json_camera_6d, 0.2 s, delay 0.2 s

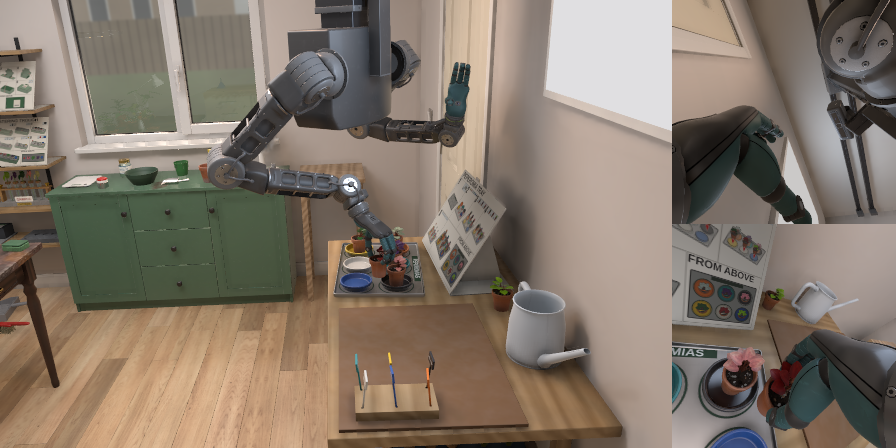R 130 95 1603, 5 94 35, 77 19 -61, 50, tips 15 15 124, 21 78 125, 4 80 125, -13 77 121. L 360 -424 1652, -20 -7 -98, -22 98 -2, 96, tips 15 12 123, 21 -106 124, 4 -106 125, -13 -107 122. Base. Camera 1688, -4 -93 -36
{"right": {"position": [0.130, 0.095, 1.603], "rotation": [0.638, -0.300, 0.709, 0.768, 0.187, -0.612], "gripper": 0.050, "thumb": [0.015, 0.015, 0.124], "index": [0.021, 0.078, 0.125], "middle": [0.004, 0.080, 0.125], "ring": [-0.013, 0.077, 0.121]}, "left": {"position": [0.360, -0.424, 1.652], "rotation": [-0.954, -0.210, 0.213, -0.220, 0.975, -0.023], "gripper": 0.096, "thumb": [0.015, 0.012, 0.123], "index": [0.021, -0.106, 0.124], "middle": [0.004, -0.106, 0.125], "ring": [-0.013, -0.107, 0.122]}, "base": [0.000, 0.000, 0.000]}

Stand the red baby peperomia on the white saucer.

{"right": {"position": [0.096, 0.065, 1.697], "rotation": [0.638, -0.300, 0.709, 0.768, 0.189, -0.611], "gripper": 0.035, "thumb": [0.015, 0.028, 0.122], "index": [0.021, 0.071, 0.125], "middle": [0.004, 0.075, 0.124], "ring": [-0.013, 0.075, 0.121]}, "left": {"position": [0.360, -0.424, 1.652], "rotation": [-0.954, -0.210, 0.213, -0.220, 0.975, -0.023], "gripper": 0.096, "thumb": [0.015, 0.012, 0.123], "index": [0.021, -0.106, 0.124], "middle": [0.004, -0.106, 0.125], "ring": [-0.013, -0.107, 0.122]}, "base": [0.000, 0.000, 0.000]}
